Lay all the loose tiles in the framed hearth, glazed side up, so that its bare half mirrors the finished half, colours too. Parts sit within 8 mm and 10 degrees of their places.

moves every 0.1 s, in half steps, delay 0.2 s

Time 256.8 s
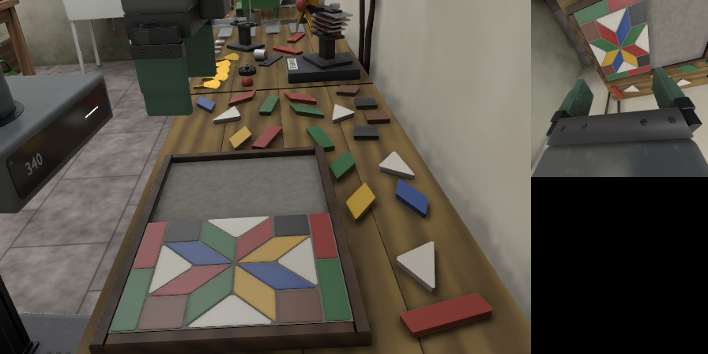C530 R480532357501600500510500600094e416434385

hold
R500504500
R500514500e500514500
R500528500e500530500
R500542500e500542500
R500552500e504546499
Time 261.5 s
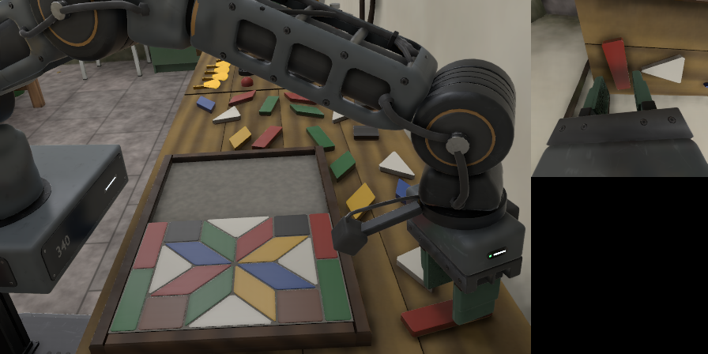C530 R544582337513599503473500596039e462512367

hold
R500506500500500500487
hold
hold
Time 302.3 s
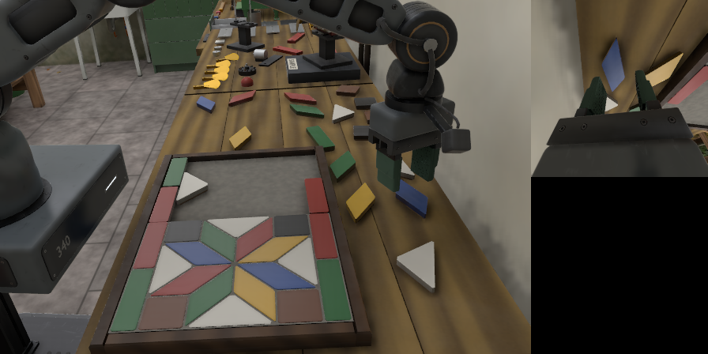C530 R546580393501600500409501459047e464505394

hold
R502512501
R504524501500500500488
R504528501
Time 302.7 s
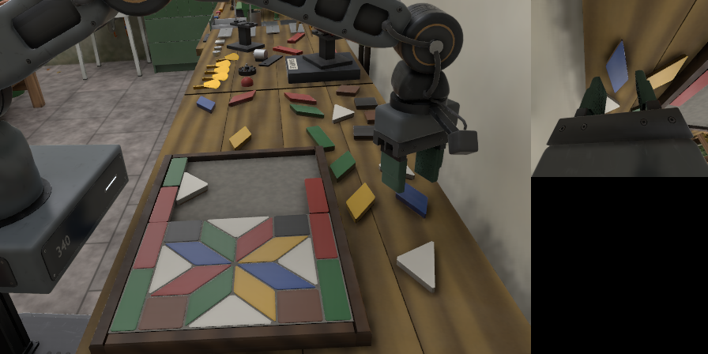C530 R547581393501600500409501458047e465507394

R502522501
R500512500
hold
hold
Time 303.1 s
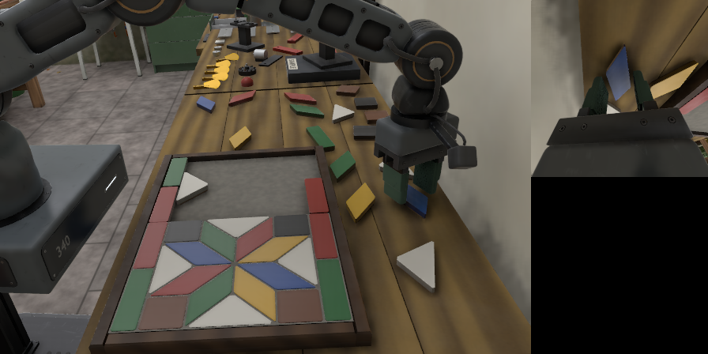C530 R547586393501600500409501458037e467510394

R500500500500500500490
hold
hold
hold
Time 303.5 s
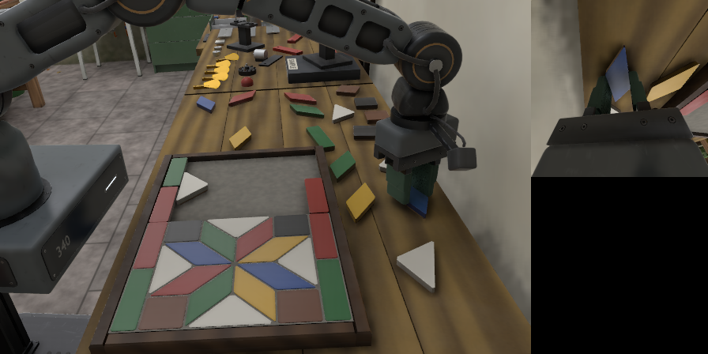C530 R547586393501600500409501458030e467510394

R500490500500500500493
R500472500500500500504
R492452499502506501500
R477444500502516501500
R457454502501526503500
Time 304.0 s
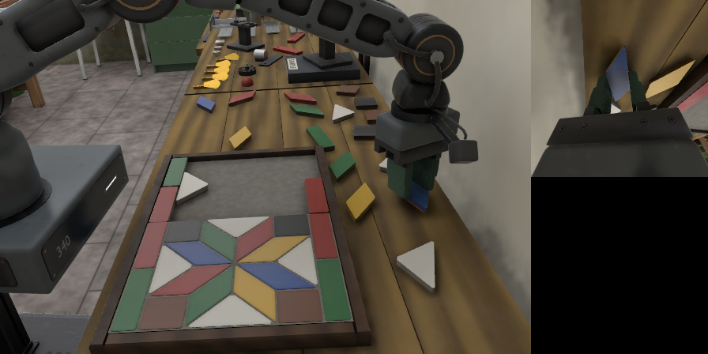C530 R547581393501600500409501459030e466507394

R439474506503534503500
R424492506502540505500
R414498504502540505500
R409498507502540505500
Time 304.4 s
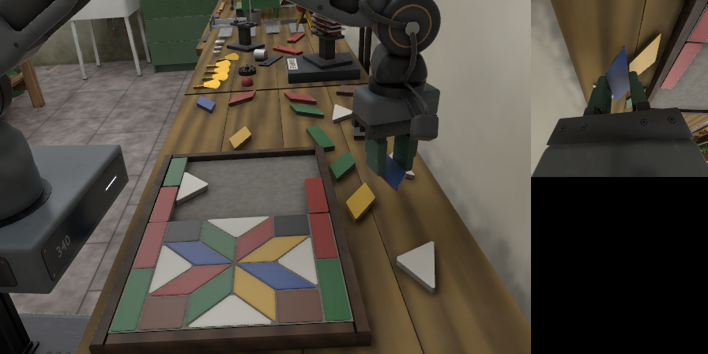C530 R537575394500600502403500477030e460497394

R407498506502540505500
R409498507502540507500
R409498507502540507500
R409498507502540507500
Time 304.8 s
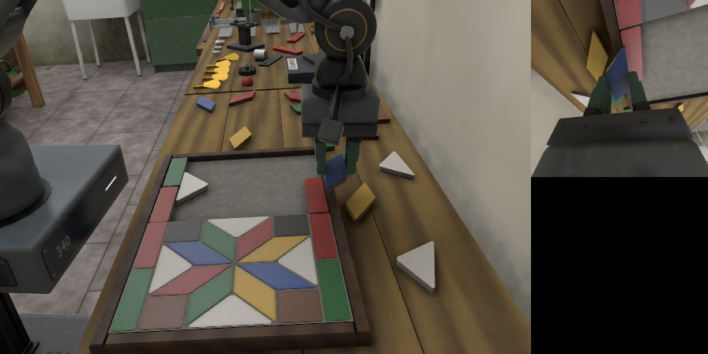C530 R516575395497600505401496511030e445482394

R407498506502540507500
R410498505502538507500
R409498507500538506500
R415504507500540506500
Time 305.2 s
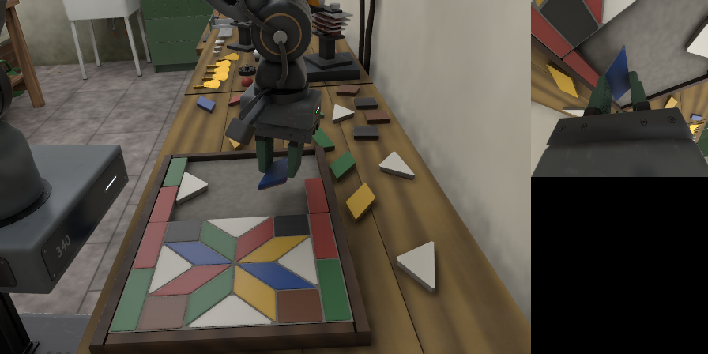C530 R499575396495600507407492535030e436475394

R422514507499540508500
R435518503501536509500
R453518503500530506500
R470512502501520504500
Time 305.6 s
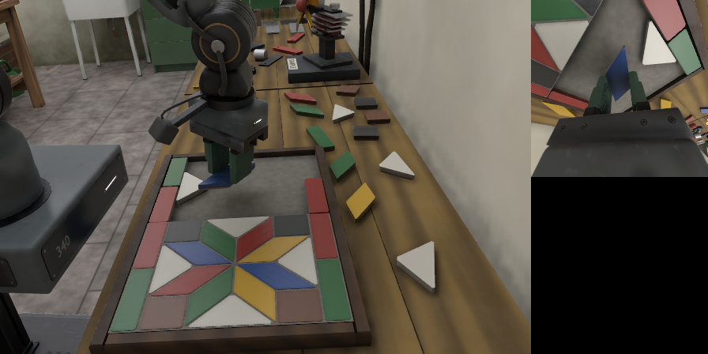C530 R482577397492599509421488560030e425469394

hold
R498500499500502500500
hold
hold
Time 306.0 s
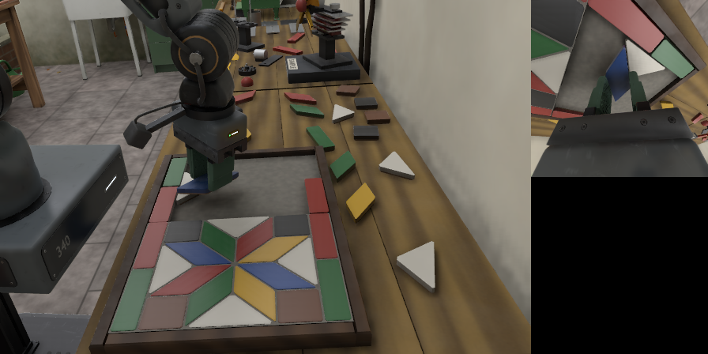C530 R477579397491599510429486569030e423468394

R500502500
R499508502
R497510501
R499510502
R500512500
